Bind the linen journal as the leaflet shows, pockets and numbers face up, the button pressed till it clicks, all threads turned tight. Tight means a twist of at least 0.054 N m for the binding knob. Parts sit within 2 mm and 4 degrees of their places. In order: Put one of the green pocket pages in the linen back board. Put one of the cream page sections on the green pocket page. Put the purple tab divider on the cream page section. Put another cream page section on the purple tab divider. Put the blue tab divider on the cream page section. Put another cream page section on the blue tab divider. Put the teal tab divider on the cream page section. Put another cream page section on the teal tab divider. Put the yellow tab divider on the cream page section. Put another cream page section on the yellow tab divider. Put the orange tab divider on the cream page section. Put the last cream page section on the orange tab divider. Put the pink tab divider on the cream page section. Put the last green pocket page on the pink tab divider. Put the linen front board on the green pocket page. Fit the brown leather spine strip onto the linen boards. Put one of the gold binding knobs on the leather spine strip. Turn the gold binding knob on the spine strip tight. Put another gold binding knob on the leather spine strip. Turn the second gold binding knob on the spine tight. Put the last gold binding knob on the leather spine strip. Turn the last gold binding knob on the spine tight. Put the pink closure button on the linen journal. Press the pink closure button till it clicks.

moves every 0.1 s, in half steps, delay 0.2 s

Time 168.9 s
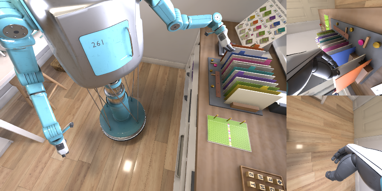C557 R378712295454584529531546417040t515519625i521574625m504575626e370614352 L647643436583556496510493599000t515460624i521446625m504445625e544603447

hold
Lt504472486
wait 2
L502484501497502500500
L500466503494508501500
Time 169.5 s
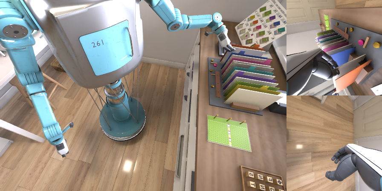C557 R378712295454584529531546417040t515519625i521574625m504575626e370614352 L647643436583556496510493599000t515459623i521447625m503446624e544602447

L501456506490518502500
L501448506485522503500
L503422503487516503500
L502400501
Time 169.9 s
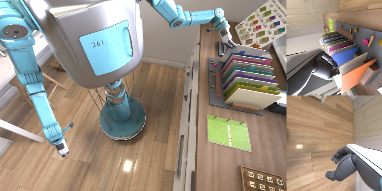C557 R378712295454584529531546417040t515519625i521574625m504575626e370614352 L647636436581556485519499598000t515459623i521447625m503446624e547599449

L498392499500502500500
L498390499
L500392500
L498394499
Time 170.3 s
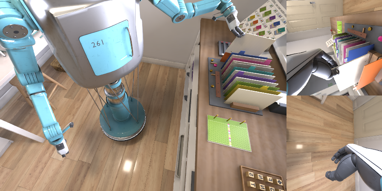C557 R378712295454584529531546417040t515519625i521574625m504575626e370614352 L647615436580556479524502597000t515459623i521447625m503445625e549593453

L484404495
L463418488501500498500
L437446477511498496500
L416474467522496495500t503473487m502510495
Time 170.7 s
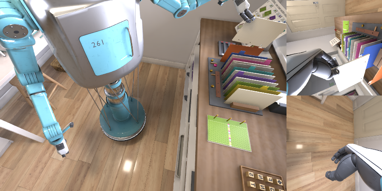C557 R378712295454584529531546417040t515519625i521574625m504575626e370614352 L643591435580556480524502597000t515459623i521446625m503445625e549589458

L407486465529496493500
L408490467533496494500
L411492466535494492500
L416494467535494492500
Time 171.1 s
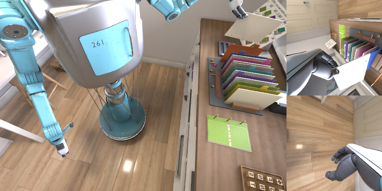C557 R378712295454584529531546417040t515519625i521574625m504575626e370614352 L624586428583556494519481596000t515458623i522446625m505445625e537595462

L430494472528496494500
L450496480521498496500
L475498490511500499500
L493500496
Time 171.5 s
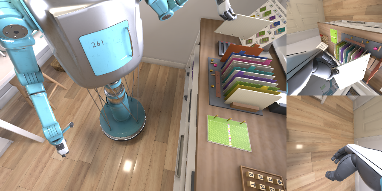C557 R378712295454584529531546417040t515519625i521574625m504575626e370614352 L609585423585551509514460590000t515458623i522446625m505445625e531596466

hold
hold
B501499499
B506494492
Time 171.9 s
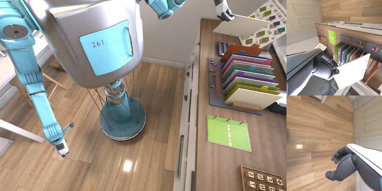C557 R378712295454584529531546417040t515519625i521574625m504575626e370614352 L608585422585551510515458590000t515458623i522446625m505445625e531596466

L500500500 B516484480
B526474466
B533466456
B537461450
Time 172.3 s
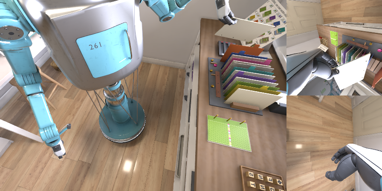C557 R371711291455584532526546415040t515519625i521574625m504575626e366614348 L608585405586551504520459589000t515458623i522446625m505445625e533596452

B538460449
Lt503474487m500511494 B536462452
B530468459
B522478470
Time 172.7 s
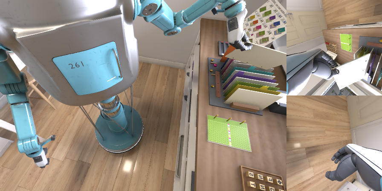C557 R354712281460584538514546412040t515519625i521574625m504575626e358614339 L604585361585551493532458585000t515458623i522446625m505445625e537596423

B511489484
hold
hold
hold
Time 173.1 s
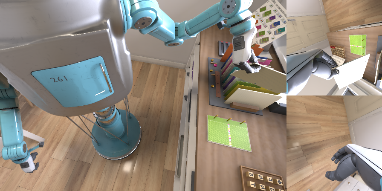C557 R343712277464584541507546412040t515519625i521574625m504575626e351614334 L599585337585551486538458582000t515458623i522447625m505445625e537596400

hold
hold
hold
hold
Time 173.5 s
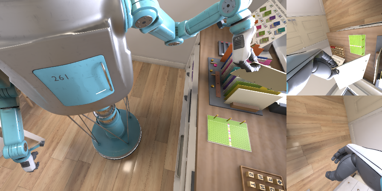C557 R344712277463584541507546412040t515519625i521574625m504575626e351614334 L600585338585551486538458582000t515458623i522447625m505445625e537596400

L490518484507500495500
L479540465515498491500
L472558449522498489500
L467570439526498487500
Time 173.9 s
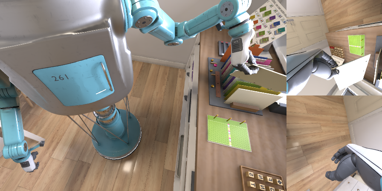C557 R344712277463584541507546411040t515519625i521574625m504575626e351614334 L598589334586549490537453580000t515458623i522447625m505445625e536596400

L464576437527498486500
L464578437527498486500
L464580437526498487500e531504458
L465580438526498487500e531512443
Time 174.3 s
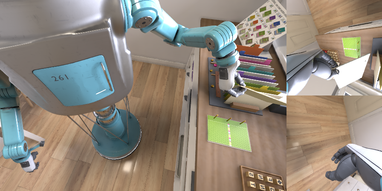C557 R344712277463584541507546412040t515519625i521574625m504575626e351614334 L591603323590543500530437571000t515458623i522447625m505445625e538596399

L467582439527498486500e526520431
L468584441527498486500e513530420
L468586441529498487500e497540415
L467586442529498487500e480544414
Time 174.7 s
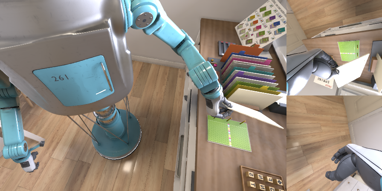C557 R344712277463584541507546412040t515519625i521574625m504575626e351614334 L584623308595531511520419555000t515459623i522447625m505445625e545600383

L470588445527498486500t504474487m499512493
L472590449526500487500
L475592451527500489500
L480592458527498489500t504473487m502510495
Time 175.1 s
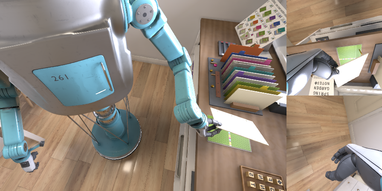C557 R344712277463584541507546411040t515519625i521574625m504575626e351614334 L578641297597517518509408537000t515459623i521447625m503446624e539609364

L487578471522500489500
L494558485514500493500
L497532495507500498500
L498512499
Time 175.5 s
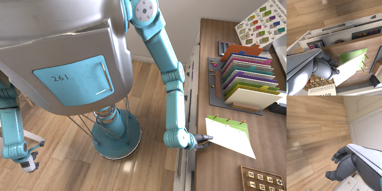C557 R344712277463584541507546412040t515519625i521574625m504575626e351614334 L575656290598507521502403522000t515459624i521447625m503447624e533613352

hold
hold
hold
hold
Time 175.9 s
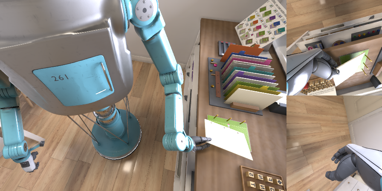C557 R344712277463584541507546411040t515519625i521574625m504575626e351614334 L575658290597506521501402521000t516459624i521447625m503447624e531613349

L500500503
L502500504
hold
hold
Lt502472486m501509495
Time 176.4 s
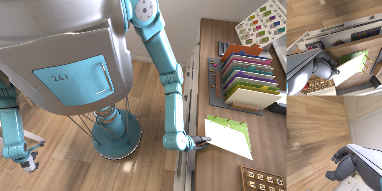C557 R344712277463584541507546411040t515519625i521574625m504575626e351614334 L575659290597506521502402521000t516459624i521447625m503447624e532613350

hold
L506496505503498497500
L518488510505492491500
L529482516507488485500
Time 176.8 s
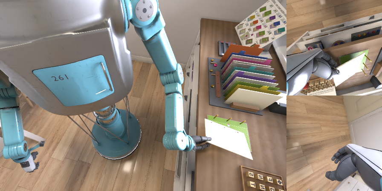C557 R344712277463584541507546411040t515519625i521574625m504575626e351614334 L575658290597506522501402521000t515459624i521447625m503447624e532613350

L533478519508486484500
L539482522509488486500
L545490527505492491500
L538506523
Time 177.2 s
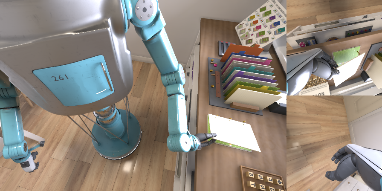C557 R344712277463584541507546411040t515519625i521574625m504575626e351614334 L583654295595494531489402514000t515459624i521447625m503447624e533612348

L520522514
L505524504
L500514500
hold
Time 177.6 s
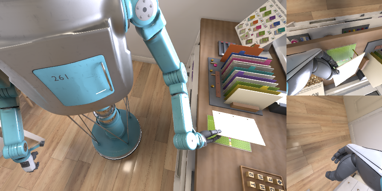C557 R344712277463584541507546411040t515519625i521574625m504575626e351614334 L588656298594492532487402513000t515459624i521447625m503447624e535611349

hold
hold
hold
L500508500
L498516499
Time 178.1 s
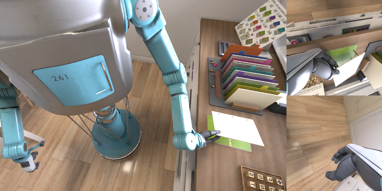C557 R344712277463584541507546411040t515519625i521574625m504575626e351614334 L588657298594492532487402513000t515459624i521447625m503447624e534612348

L498518499
L498516499
L498514499497500500500
L498514499
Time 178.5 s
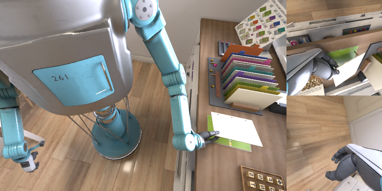C557 R344712277463584541507546411040t515519625i521574625m504575626e351614334 L588661298594492532487402513000t515459624i521447625m503447624e533612347

L499514502493500502500
L500514503489500504500
L503512505488502506500
L503512505488502506500
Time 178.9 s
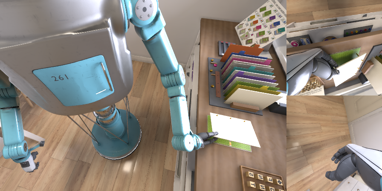C557 R344712277463584541507546411040t515519625i521574625m504575626e351614334 L588663298594494532488402516000t515459624i521447625m503446624e533612347

L502508504490502510500
L502502504493504512500
L502500501495502509500t501472487m502509496
hold
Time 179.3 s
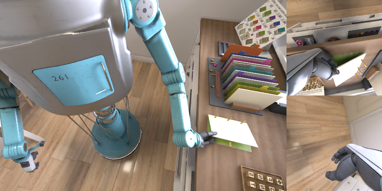C557 R344712277463584541507546411040t515519625i521574625m504575626e351614334 L588666299595502532494403525000t515459624i521447625m503446624e534612351

L500500500500500500500
hold
Lt501479490i498514493m500507496
Lt500493497i499505498m500503499
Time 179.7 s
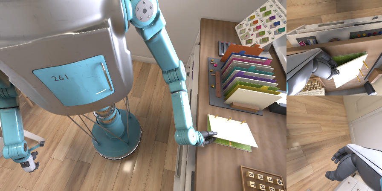C557 R344712277463584541507546412040t515519625i521574625m504575626e351614334 L588666299595506530498404527000t515459624i521447625m505446624e535612353

Lt500501500i501500500m500499500
Lt501501500i502499500
Lt501501500i501498500m500498500
Lt500501500i500498500m500497500
Lt500503500i500497500m500496500
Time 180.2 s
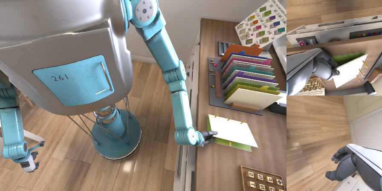C557 R344712277463584541507546411040t515519625i521574625m504575626e351614334 L588666299595506530498404527002t515462624i521445625m505444625e535612353

Li500497500
Lt500502500m500499500
Li500498500
Li500500499
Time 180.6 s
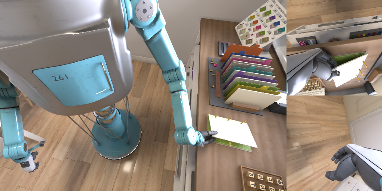C557 R344712277463584541507546411040t515519625i521574625m504575626e351614334 L588666299595506530498404527008t515464624i521442625m505441625e535612353

Li500501500
hold
hold
Li500501500
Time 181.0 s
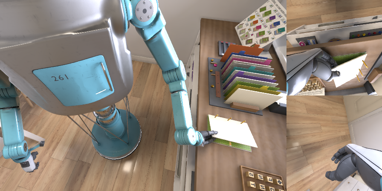C557 R344712277463584541507546411040t515519625i521574625m504575626e351614334 L588666299595506530498404527009t515464624i522441624m505440625e535612353

L497500487
L493500468
L485498452
L479492447
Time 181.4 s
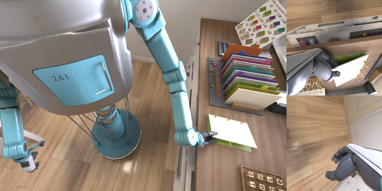C557 R344712277463584540507546411040t515519625i521574625m504575626e351614334 L588666298595506530498404527008t515464624i522442625m505441625e534612352

L474472453495502503500m500501500
L473442467485504509500t500501500
L475418483476506511500t500502500i500499500m499499500
L479404494470506514500i500498500
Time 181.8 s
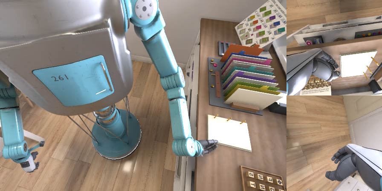C557 R344712277463584541507546412040t515519625i521574625m504575626e351614334 L583662287595509529500405530008t515464624i522442625m505441625e532612343

L482396500467506515500
L480394502467506515500
L479394501467506515500
L479396501467508515500
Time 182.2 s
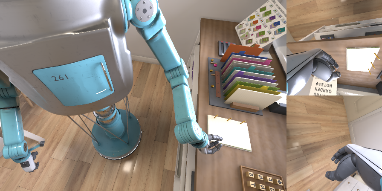C557 R344712277463584541507546411040t515519625i521574625m504575626e351614334 L578639285594527519513416553011t514466624i522440625m504440625e538610356

L479398504467508515500
L478398505467506515500
L479408504471504513500e503498503
L482428503478504511500
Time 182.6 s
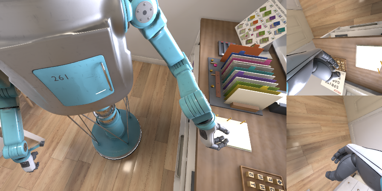C557 R344712277463584541507546411040t515519625i521574625m504575626e351614334 L573620285592539507524431568012t514466624i522440625m504440625e541608360

L489456501486504507500
L497480500493500502500
hold
L500500500500500500500
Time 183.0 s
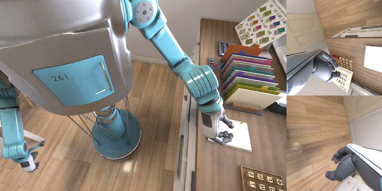C557 R344712277463584541507546411040t515519625i521574625m504575626e351614334 L570607285589546498531444577012t514466624i522440625m504440625e542608361

hold
hold
B497502502
B490508508
B481517516
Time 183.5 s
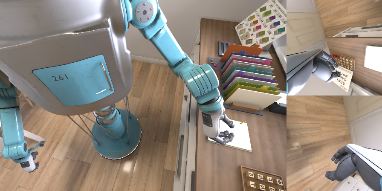C557 R344712277463584541507546411040t515519625i521574625m504575626e351614334 L570607285589546498531444577012t514466624i522440625m504440625e542607361

B472525524
B464530530
B458534535
B454537537
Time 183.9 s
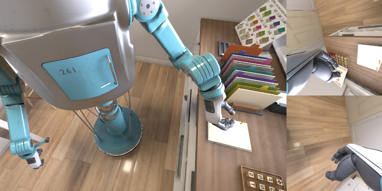C557 R351712283462584539511546412040t515519625i521574625m504575626e356614340 L576607301589546502527444578012t514466624i522440625m504440625e545607375

B453538538
B455537537
B459534534
B465529530
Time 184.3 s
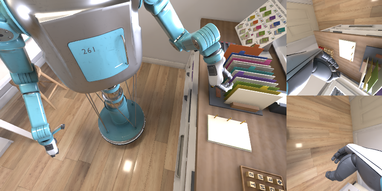C557 R367712298457584534521546414040t515519625i521574625m504575626e365614355 L589607342588546512518444581012t514466624i522440625m504440625e549607412

B473523524
B482515516
B491507507
hold
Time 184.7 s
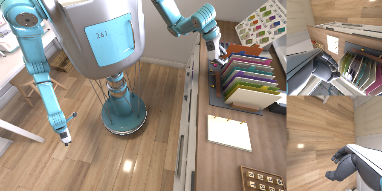C557 R380711313454584529530546416040t515519625i521574625m504575626e372614370 L596607379586546521510444582012t514466624i522440625m504440625e549607446

hold
hold
hold
hold
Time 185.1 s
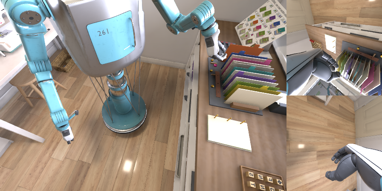C557 R380712314454584529530546417040t515519625i521574625m504575626e372614370 L596607381586546521510444582012t514466624i522440625m504440625e549607447

hold
L523510498490502502500
L545522495479504504500
L565532496472506506500
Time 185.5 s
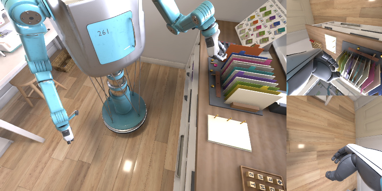C557 R380712314454584529530546417040t515519625i521574625m504575626e372614370 L597607381586546521510445583012t514466624i522440625m504440625e549608448

L578538494467508506500
L583540493462508505500
L583542493461510507500e486504514
L580546493461510507500e495500506
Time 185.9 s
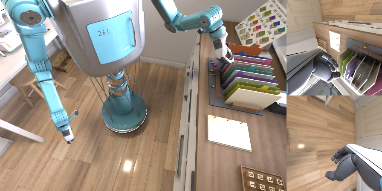C557 R380712314454584529530546417040t515519625i521574625m504575626e372614370 L611614379584553506516465592012t514466624i522440625m504440625e545608454

L576548492462508505500
L561542495468506505500
L544532497476504504500
L524518499
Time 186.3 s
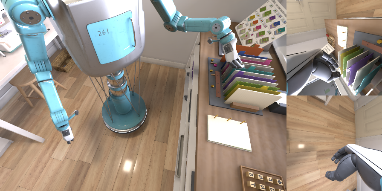C557 R380712314454584529530546417040t515519625i521574625m504575626e372614370 L626623377582556488522489597012t514466624i522440625m504440625e545608454

hold
L500502500498500499500
hold
hold
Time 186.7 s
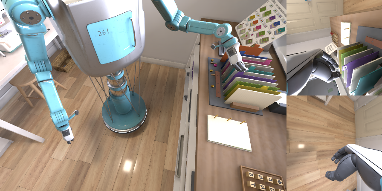C557 R380712314454584529530546417040t515519625i521574625m504575626e372614370 L632628376581556481524500597012t514466624i522440625m504440625e547607454

hold
hold
L500500497
L498500496
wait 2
